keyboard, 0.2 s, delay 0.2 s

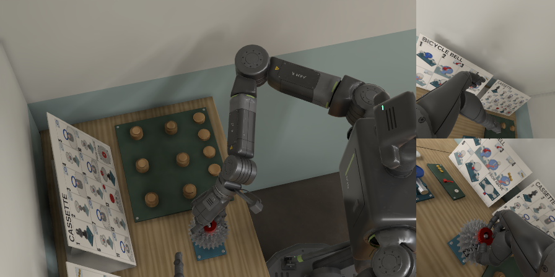R 25 1578 680, 0 100 0, -81 0 -58, 22, tips 17 22 106, 17 73 108, 6 44 67, -9 40 59, -21 40 53. L -92 1288 444, -35 34 87, 79 -39 47, 96, tips 15 12 123, 21 -106 124, 4 -106 125, -13 -107 122, -28 -104 102. Base. Camera 1703, 1 85 52, 100 -1 0

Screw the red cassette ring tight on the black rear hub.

R> a1 e21 x15 thumb 1 -2 1 index 0 4 2
